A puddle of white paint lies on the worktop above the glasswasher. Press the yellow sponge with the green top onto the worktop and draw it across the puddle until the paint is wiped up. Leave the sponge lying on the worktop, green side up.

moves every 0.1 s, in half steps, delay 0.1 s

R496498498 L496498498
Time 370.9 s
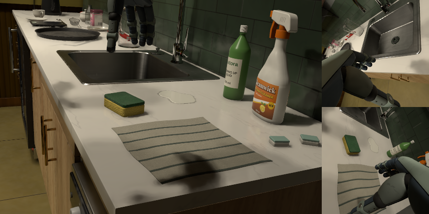C520 R485523393500600500535500594080t513490603i518589604m503590605r489590602e422453380 L409507483500600501466501406081t513510603i518411604m503411605r489410602e341464422

R495502507501502501500
R496510520504504502500e498498494
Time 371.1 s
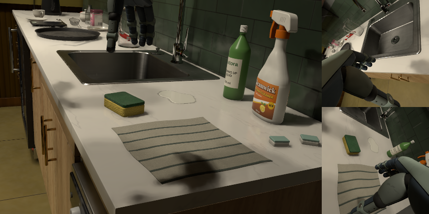C520 R485523395499600501535500593080t513490603i518589604m503590605r489590602e422453380 L408507483500600501466501406081t513510603i518411604m503411605r489410602e341464422

R495522542508508503500e497500500
R492530560511512506500
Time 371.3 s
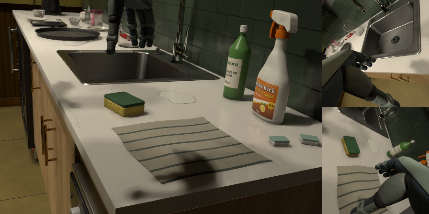C520 R485525398499600503538498593080t513490603i518589604m503590605r489590602e421453380 L408507483500600501466501406081t513510603i518411604m503411605r489410602e341464422

R491538577512514508500
R489542590515516508500
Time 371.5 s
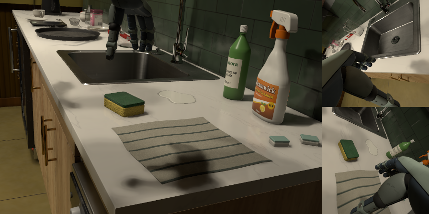C520 R484529407496600508542495590080t513490603i518589604m503590605r489590602e422454383 L408507483500600501466501406081t513510603i518411604m503411605r489410602e342464422

R489542596517516507500
R489540596517516507500
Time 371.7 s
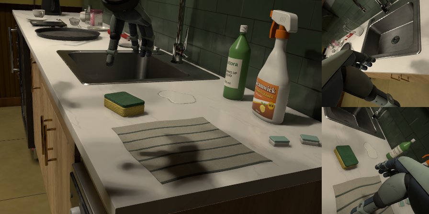C520 R483535420493599515549490586080t513490603i518589604m503590605r489590602e422457388 L409507483500600501466501406081t513510603i518411604m503411605r489410602e342464422

R490540594518518508500
R489540593516518509500
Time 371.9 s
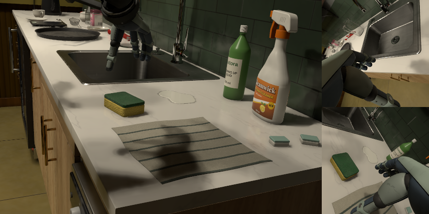C520 R482540431491597522556486582080t513490603i518589604m503590605r489590602e422460393 L408507483500600501466501406081t513510603i518411604m503411605r489410602e342464422

R489542593516518509500e497540556
R489544593518516508500
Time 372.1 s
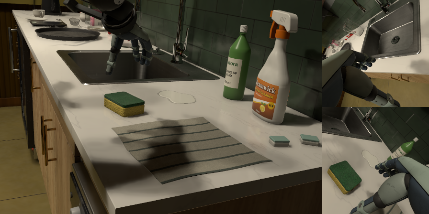C520 R481544441489595528561484577080t513490603i518589604m503590605r489590602e421463399 L408507483500600501466501406081t513510603i518411604m503411605r489410602e341464422

R491548586517516507500
R490552573514516506500
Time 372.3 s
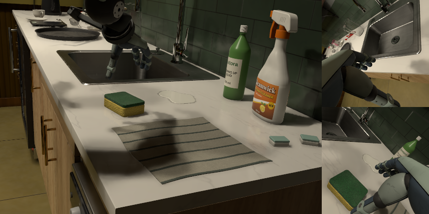C520 R481548448488594533565482574080t513490603i518589604m503590605r489590602e421468404 L408507483500600501466501406081t513510603i518411604m503411605r489410602e341464422

R493550549512512505500
R494542524510508505500
